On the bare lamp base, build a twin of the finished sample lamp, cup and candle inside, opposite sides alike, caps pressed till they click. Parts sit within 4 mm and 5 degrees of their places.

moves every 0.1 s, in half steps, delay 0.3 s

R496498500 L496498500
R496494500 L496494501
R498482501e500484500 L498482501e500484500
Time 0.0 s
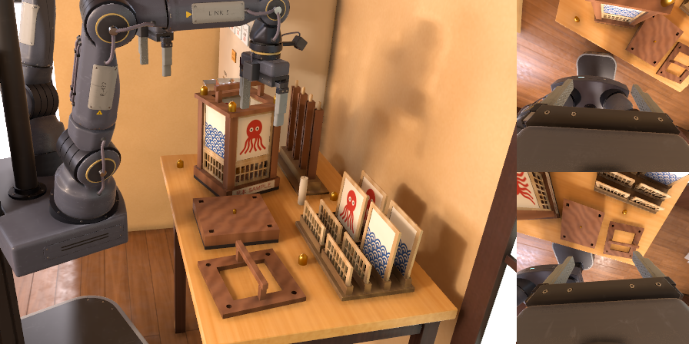C526 R506601523500600500560500420110e432547496 L438596583500600500560500420110e364544607

R498466501e500466500 L498468501e500466500
R498454501e500456500 L496456500e500456500
R496446500e500458500 L496448500e500458500
R496448500e500460500 L497448499e500460500
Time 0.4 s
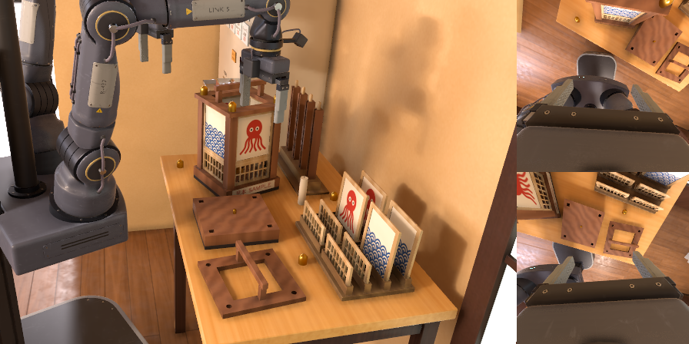C526 R506599523500600500560500420110e432546496 L439593583500600500560500420110e364542607

R496456501e500460500 L498456501e500460500
R498462501e500460500 L496462501e500460500
R498458501e500458500 L496460501e498458501
R496458500e498458501 L496458500e500458500
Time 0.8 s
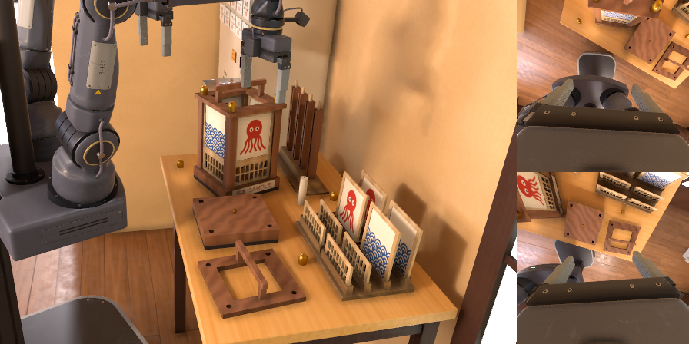C526 R506587523500600500560500420110e432534496 L438581583500600500560500420110e364531607

R496456500e498458501 L497456499e500458500
R496458501e500458500 L497460499e500458500
R497470499e499460498 L496472501e498460501
R497484499e499474498 L496484501e498474501
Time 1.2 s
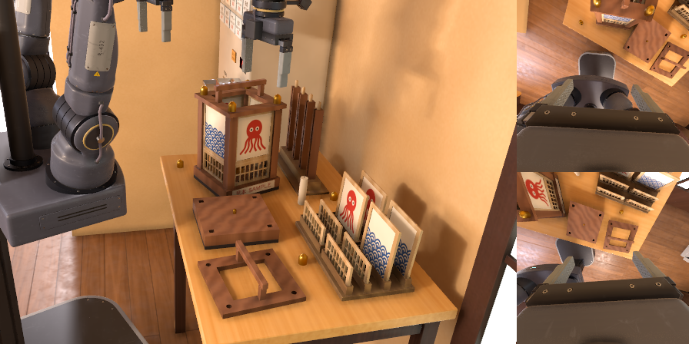C526 R506579523500600500560500420110e432527497 L438573583500600500560500420110e364524607

hold
R496498501
hold
hold
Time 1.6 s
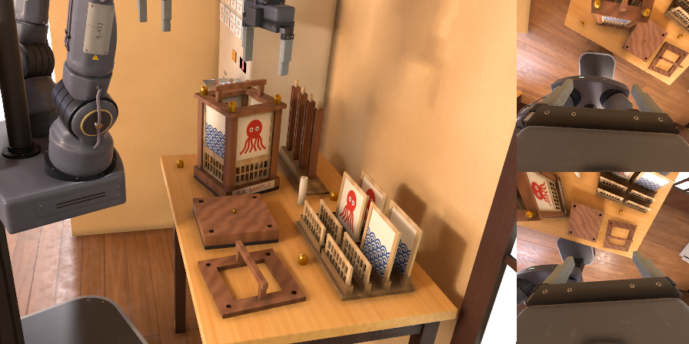C526 R506574523500600500560500420110e432519496 L438569583500600500560500420110e364516607

hold
B503495494
B508484482
B514470468
B518460456
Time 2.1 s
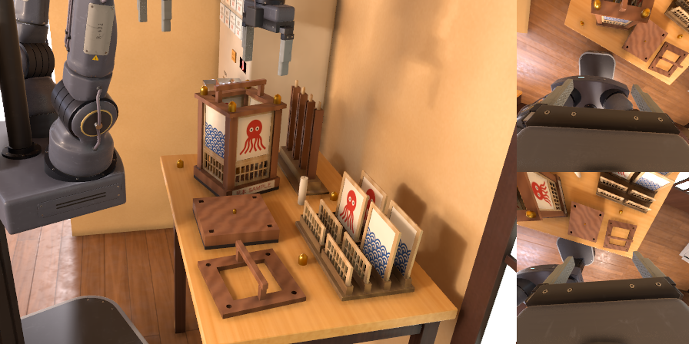C526 R506574523500600500560500420110e432519496 L438568583500600500560500420110e364516607

B522451446
B523448442
B523448443
B522452447
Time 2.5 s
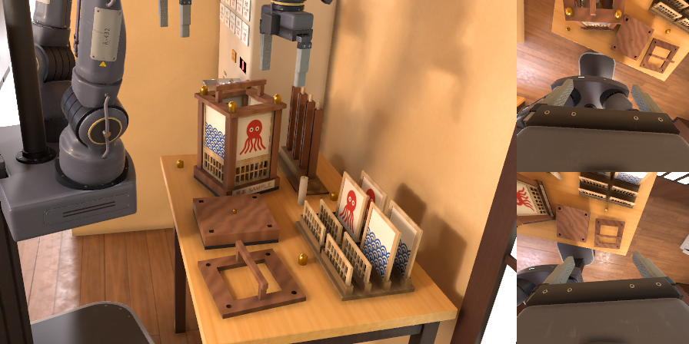C526 R518574496500600500549500413110e442519479 L459568564500600500549500413110e389516598

B519459454
B514470467
B508483481
hold
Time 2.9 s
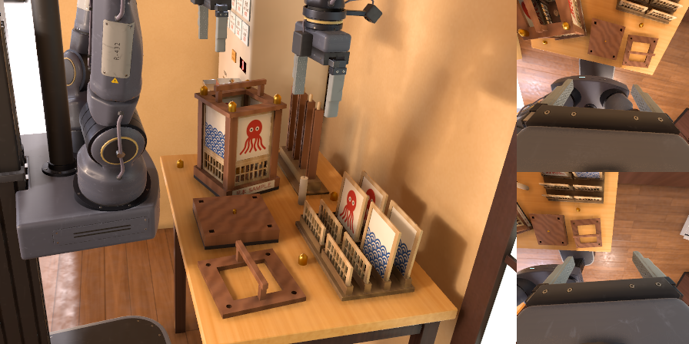C526 R527574464500600500536500407110e448519461 L479568540500600500536500407110e411516586

hold
hold
hold
hold
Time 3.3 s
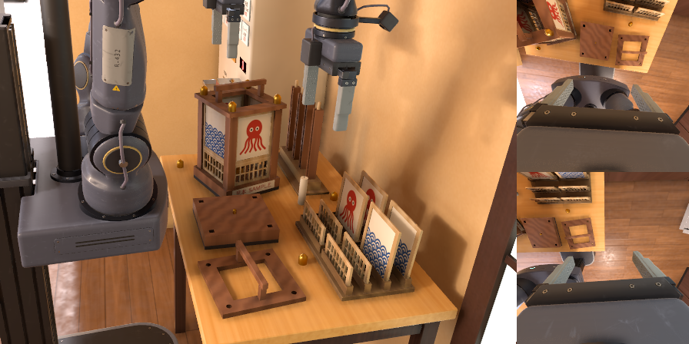C526 R528574454500600500532500405110e450519452 L484568532500600500532500405110e421516580

hold
hold
R496506506 L495494517500500500460
R497522510 L494494534500498500460
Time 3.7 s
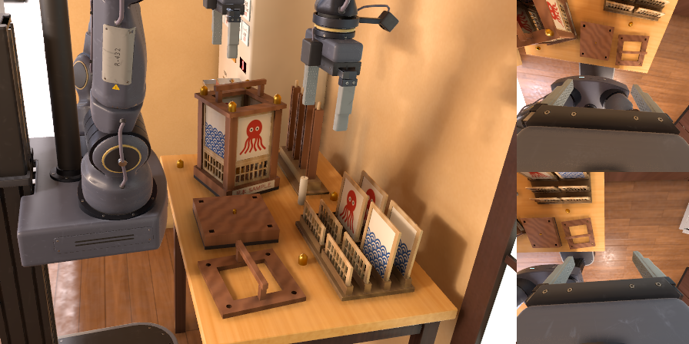C526 R529574454500600500532500405110e450519452 L484569532500600500532500405110e422516579

R497556516 L488510564500498500460
R495586521 L482532590500498500460
R495592521 L481544603500496500500
R495582517 L480546608500496500500
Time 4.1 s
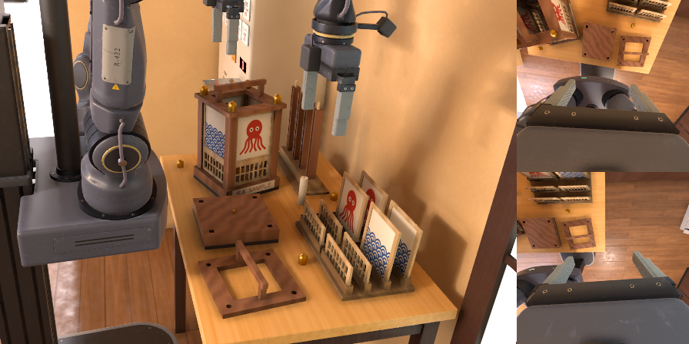C526 R529578455500600500532500405110e450519452 L483568537500600500532500405094e420516581

R496558512 L481544605500496500500
R496536508 L481546605500496500500
R497516503 L481546605502496499500
R496504501 L480546608502496499500
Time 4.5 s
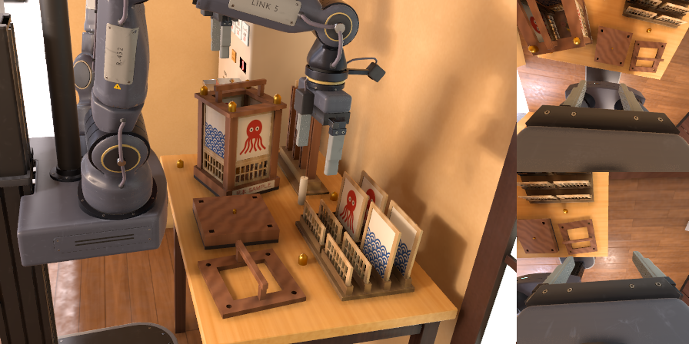C526 R528597459499600500532500405110e453520453 L480578560499600500535500406062e411516592

L480546608500496500500
L481544603500496500500
L482546607502496499500
L482546607502496499500
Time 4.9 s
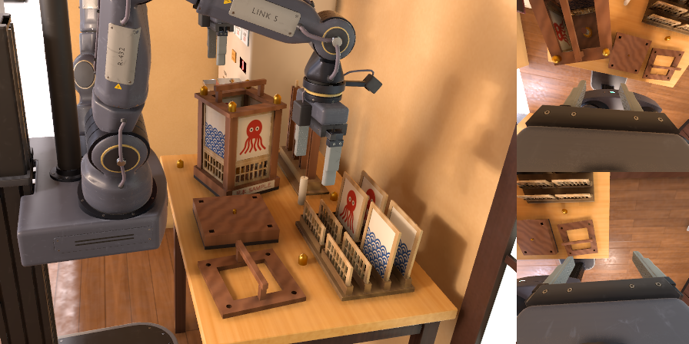C526 R528601460500600500532500405110e454520453 L477589583500600500538500407062e402518599

L481546605502496499500
L483546604502496499500
L484548602500496500500
L484552602500496500500
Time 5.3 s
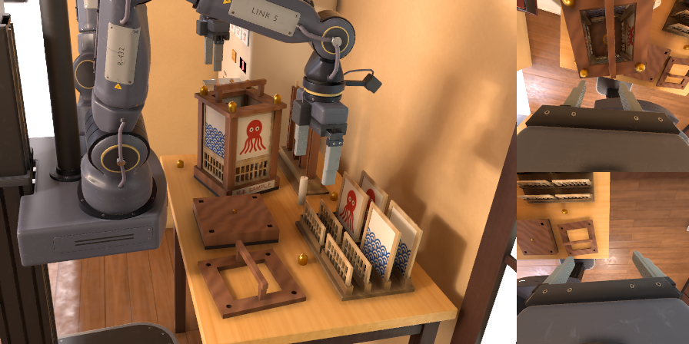C526 R528601460500600500532500405110e454520453 L473600610500600500541500409062e399519601

L488560599502496499500
L491566591502496499500
L496576581
L501588572502496499500e587522523
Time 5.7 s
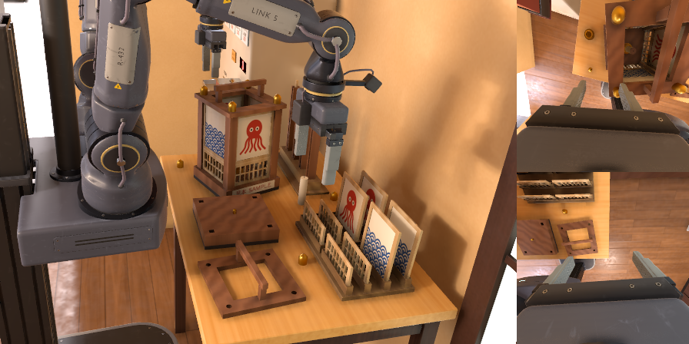C526 R528601460500600500532500405110e454520453 L470613632500600499543500410062e408519602

L508596561e592532530
L516602548501496497500
L523608532501496497500
L531612520502496499500
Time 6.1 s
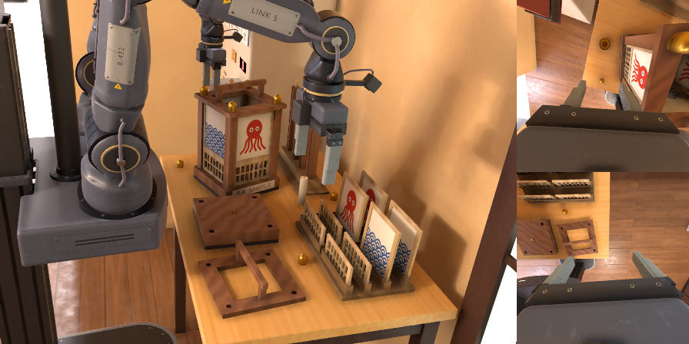C526 R528601460500600500532500405110e453520453 L470629647499600500546500411062e421522605

L537608508502496499500
L542606497499496498500
L540592494499496498500
L533580492
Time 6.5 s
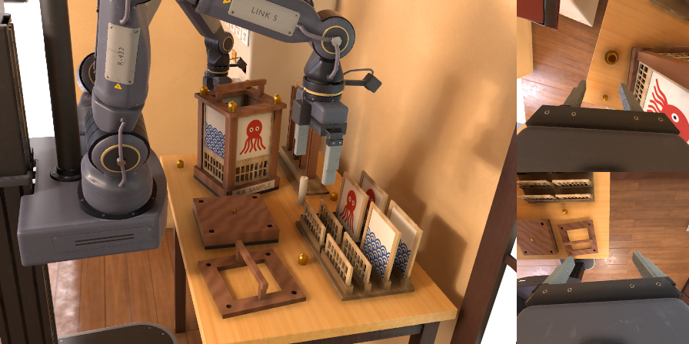C526 R528601460500600500532500405110e453520453 L476653654499600500548500412062e440533614

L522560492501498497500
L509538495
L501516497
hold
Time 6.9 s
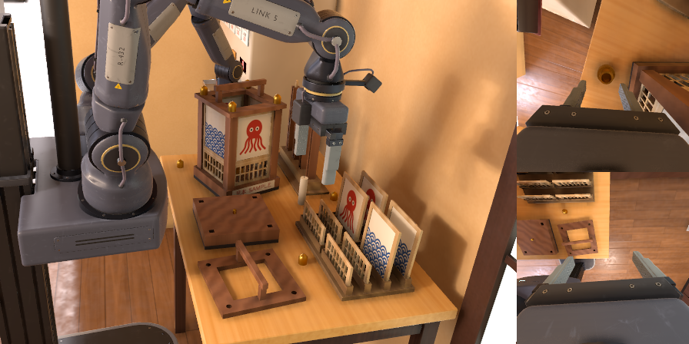C526 R528601460500600500532500405110e453520453 L484674653500600500550500414062e455550621

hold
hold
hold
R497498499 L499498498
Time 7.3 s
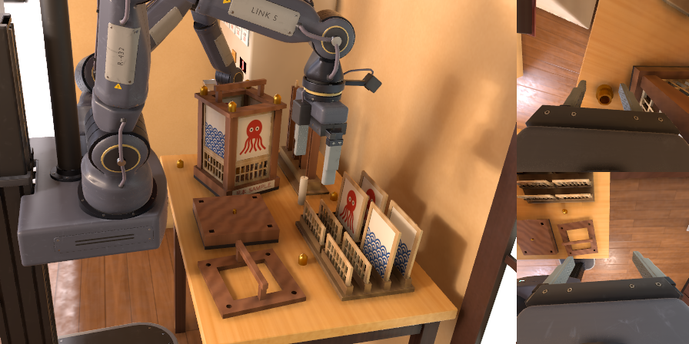C526 R528601460500600500532500405110e453520453 L484676653500600500550500414062e456551622

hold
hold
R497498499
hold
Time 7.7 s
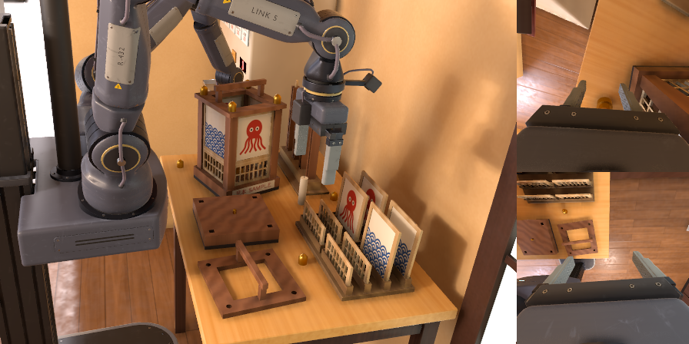C526 R528601460500600500532500405110e453520453 L484676653500600500550500414062e456551622

hold
L485486501
L469476503
L440482493500498500500
L418496475
L434500450500496500500
L469502433
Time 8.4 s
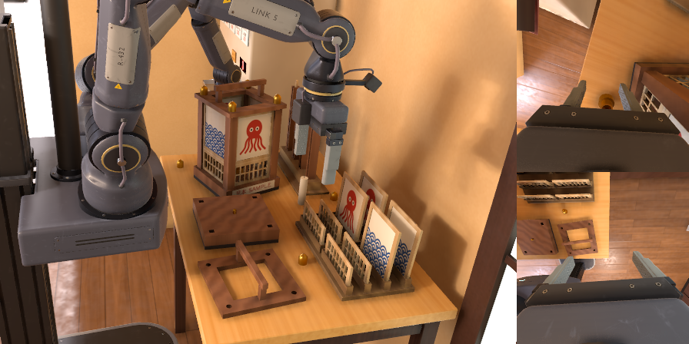C526 R528601460500600500532500405110e453520453 L481674653501600500550500414062e454548622

L490510444
L498518471
L498514490
L497504499
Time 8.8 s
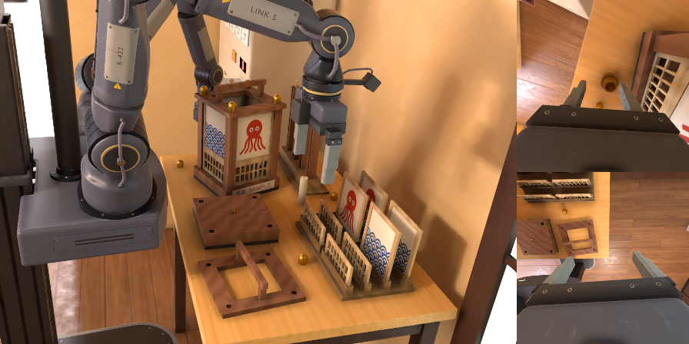C526 R528601460500600500532500405110e453520453 L468674644501600500552500415062e449543620

hold
hold
L500518500
L500536500
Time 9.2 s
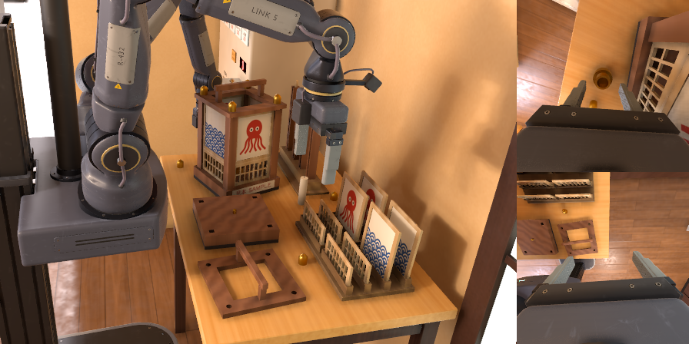C526 R528601460500600500532500405110e453520453 L468676640500600500552500415062e451544620

L498542501
L498538501501500502500
L500530500
L499520498
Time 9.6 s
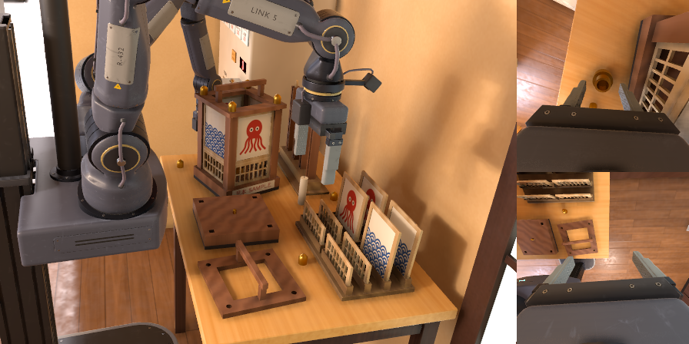C526 R528601460500600500532500405110e453520453 L468680640500600500552500415062e452547621

L497510499
hold
hold
L498498501499500498460
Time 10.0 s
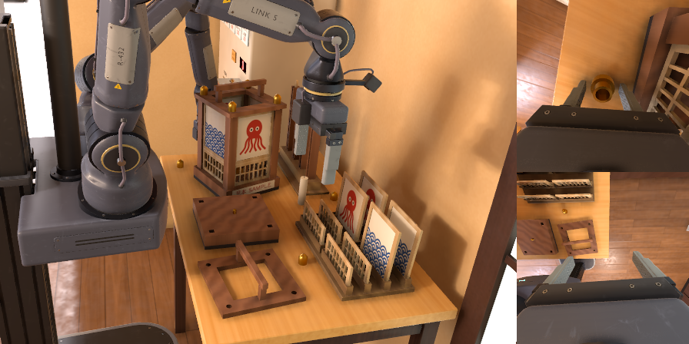C526 R528601460500600500532500405110e453520453 L468687640499600500552501415062e456553624

L497500499499500498460
L499500498500500500460
L499498498500500500460
L500498500500500500460
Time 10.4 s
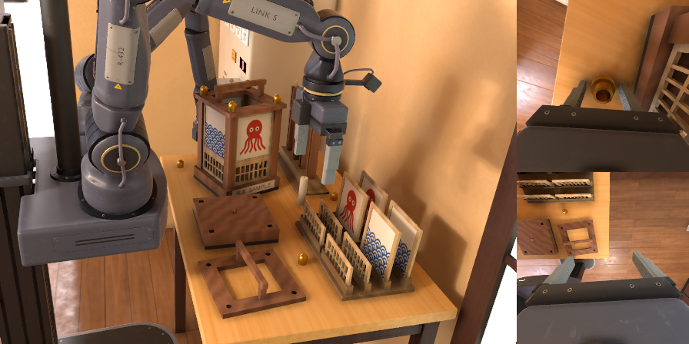C526 R528601460500600500532500405110e453520453 L468688640500600500552500415062e456553624

L498498501500500500490
L497494499500500500490
L492480496500500500490
L482462492
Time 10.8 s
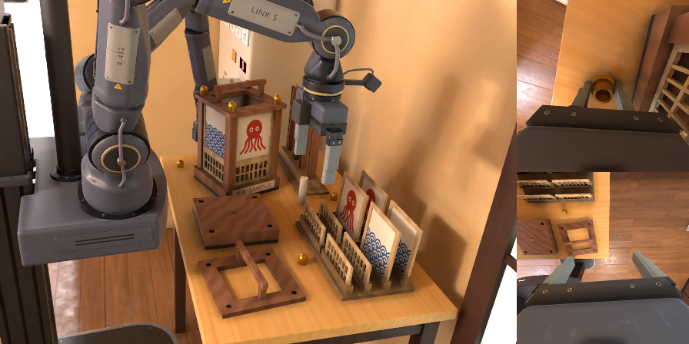C526 R528601460500600500532500405110e453520453 L468688640500600500552500415043e456553625

L450456476
L421456461
L409454451
L413452443
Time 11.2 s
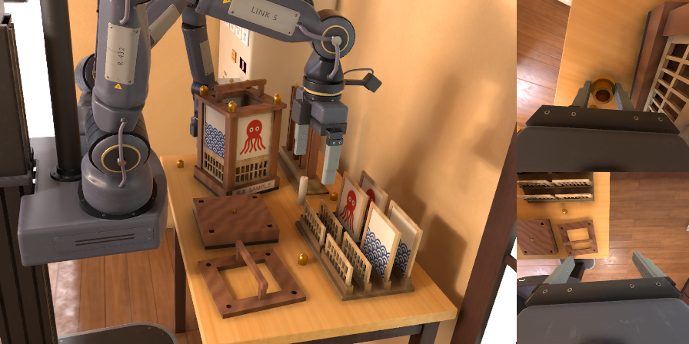C526 R528601460500600500532500405110e453520453 L463681638500600500552500415043e451547622

L450452423
L487452402
R499500498 L510456394
L522462394
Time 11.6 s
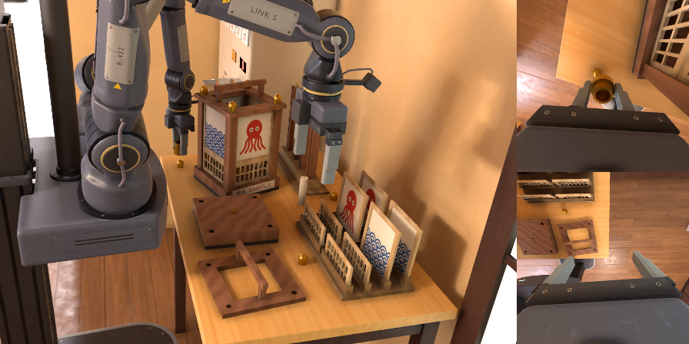C526 R528601460500600500532500405110e453520453 L447671625500600500552500415043e440535617

L544478400
L563492404
L571498405
L571498405
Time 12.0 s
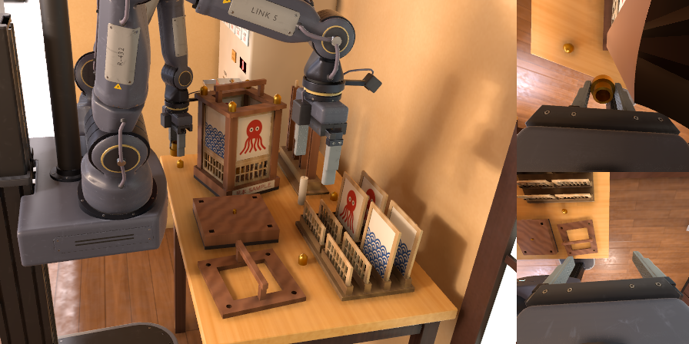C526 R528601460500600500532500405110e453520453 L450664604500600500553501415043e443528601

L571498405
L573500404e518514399
L571500405e513518403
L573498404
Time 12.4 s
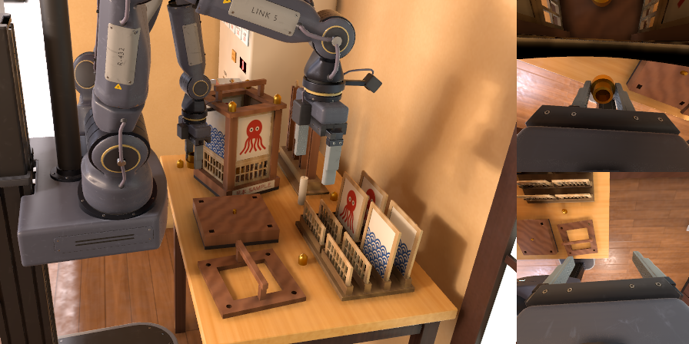C526 R528601460500600500532500405110e453520453 L467663581499600501553501415043e452528573

L570498408
L571502410
L562520430
L550538451
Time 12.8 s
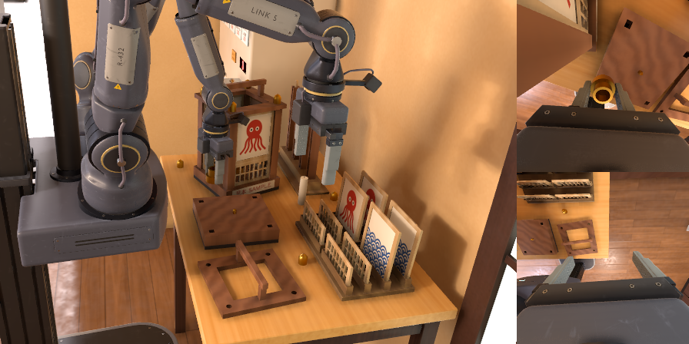C526 R528601460500600500532500405110e453520453 L481663563499600501553501415043e453531557

L528540479
L512530493
L502516499
hold
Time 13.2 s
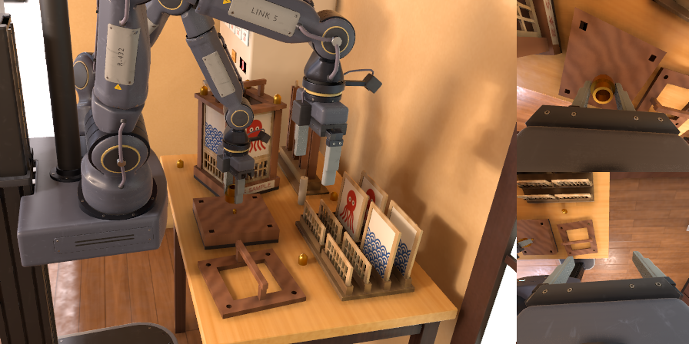C526 R528601460500600500532500405110e453520453 L493669548499600500552501415043e458540544

hold
hold
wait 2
L497498503
hold
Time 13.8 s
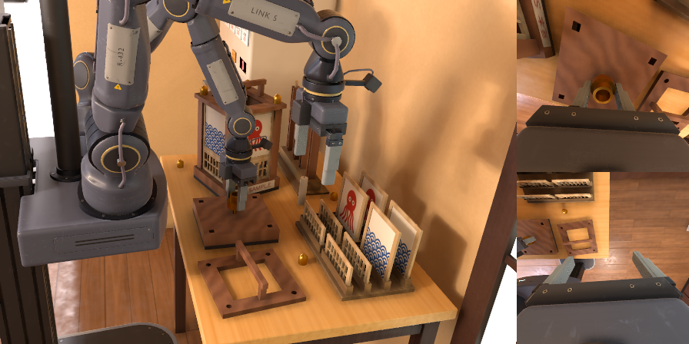C526 R528601460500600500532500405110e453520453 L494673548500600500552500415043e461543544

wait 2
L496506501
L496514501
L496516501
L498514501
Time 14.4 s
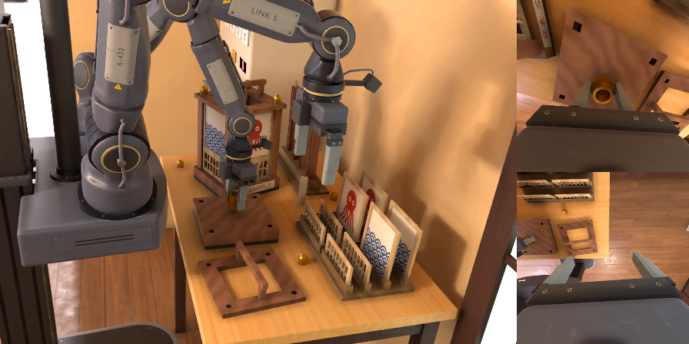C526 R528601460500600500532500405110e453520453 L494673548500600500552500415043e462543544

L498516501
L498516501
L498508501
L498502501
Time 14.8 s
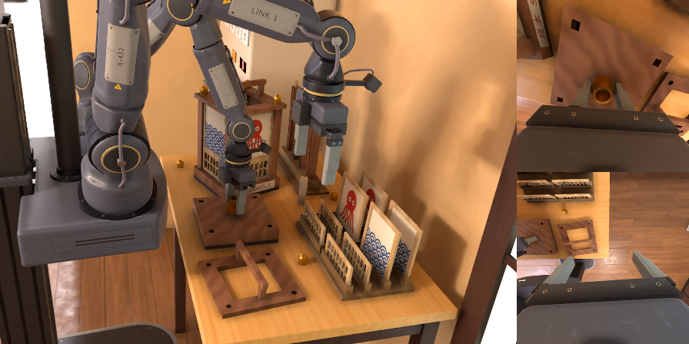C526 R528601460500600500532500405110e453520453 L494677548499600500552500415043e464546544

hold
hold
L498504501502500499515
hold
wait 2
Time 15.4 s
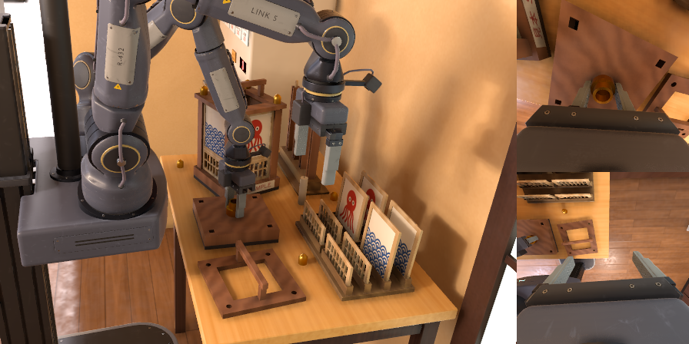C526 R528601460500600500532500405110e453520453 L494678548499600500552500415043e465547544

hold
hold
L498488501
L498472501
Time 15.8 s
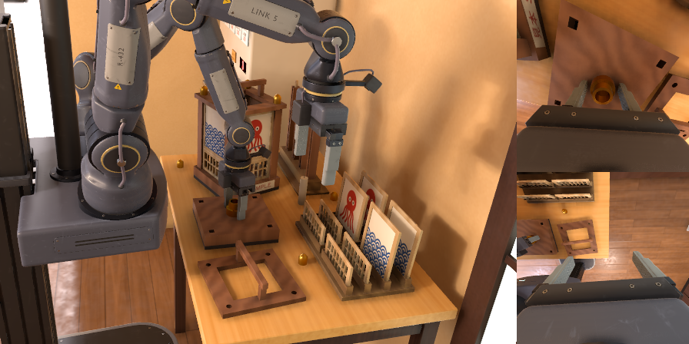C526 R528601460500600500532500405110e453520453 L494679548499600501552501415058e465547543

L498456501
L498450501
L513454512500504500500
L540464532500512500500
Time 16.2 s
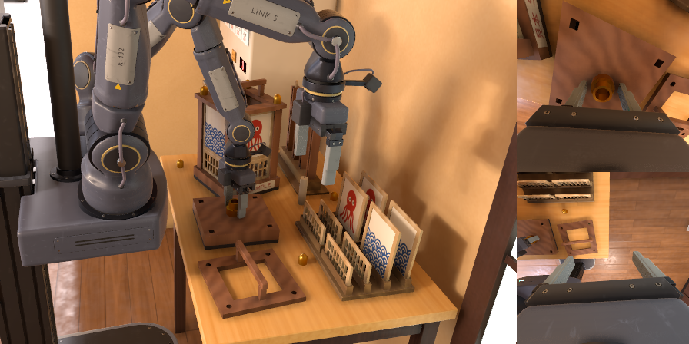C526 R528601460500600500532500405110e453520453 L494675548500600501552501415058e461543543

L566474552500518500500
L584482565500524500500
L590488571500528500500e543526552
L591490573500528500500e545532552
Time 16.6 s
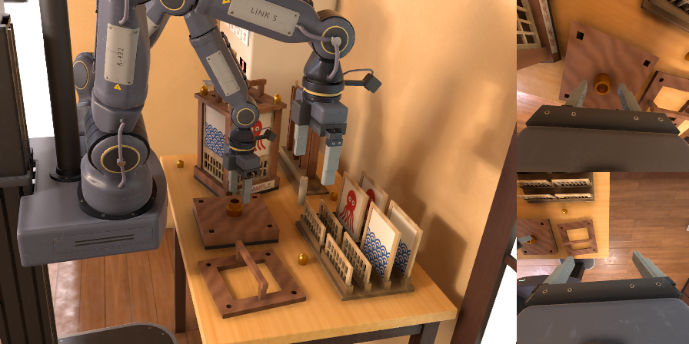C526 R528601460500600500532500405110e453520453 L498666551500600501549501413058e459540546

L590490571499526498500e543536552
L590490569499526498500e544540554
L587492568499526498500e541546553
L575494558499522498500
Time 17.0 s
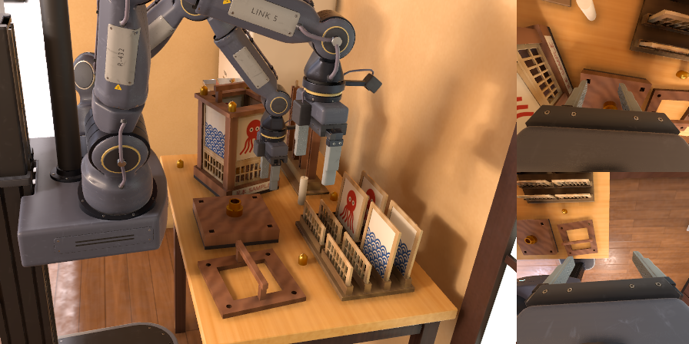C526 R528601460500600500532500405110e453520453 L518663566499600501531501405058e468545557

L555500544500516500500
L531512525500510500500
L512516510
hold
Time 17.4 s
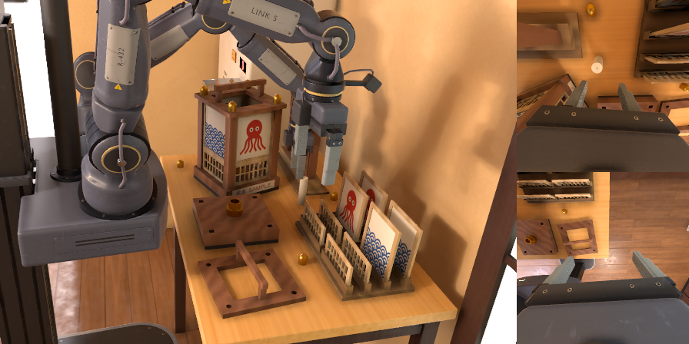C526 R528601460500600500532500405110e453520453 L537662580500600500512500401058e477554568

L498500501
hold
hold
L498520501501502497484
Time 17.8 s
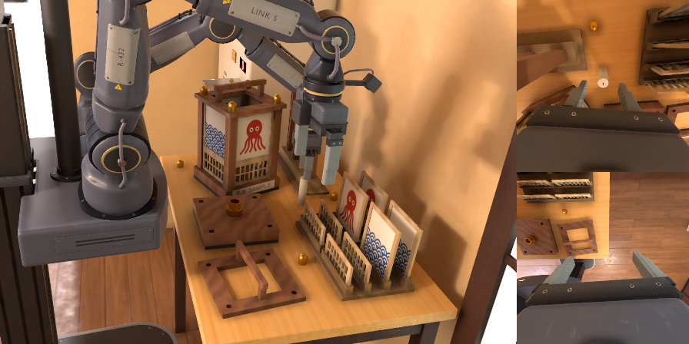C526 R528601460500600500532500405110e453520453 L542664583499600500508500400058e480559571

L498542501
L498552501
L498550501
L498538501
L498524501
